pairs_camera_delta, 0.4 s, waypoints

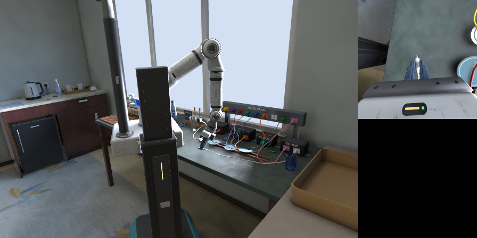R 142 174 1345, -33 87 36, 48 -17 86, 12. Base. Camera 615, -6 -95 -30

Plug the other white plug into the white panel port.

position x=+20 y=-76 z=-21 rotation rx=+2.0 ry=+15.8 rz=+4.7 grip=-12
